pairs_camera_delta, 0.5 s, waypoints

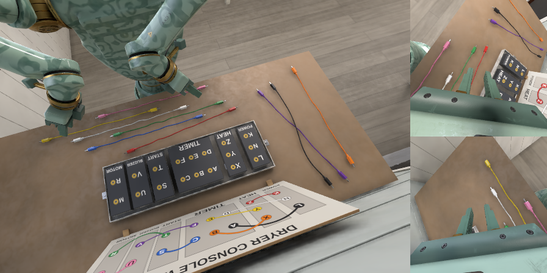R -430 -26 600, -46 56 69, 0 -78 63, 26. L -34 -151 645, 56 23 80, 55 61 -57, 26. Base. Camera 1534, -2 -37 -93

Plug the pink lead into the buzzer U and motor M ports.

R: position x=+16 y=-42 z=+75 rotation rx=+27.3 ry=-16.9 rz=-8.5 | L: position x=+14 y=-42 z=+74 rotation rx=+26.0 ry=-6.1 rz=+14.8 | base forward=+0 left=+0 turn_left=+0.0
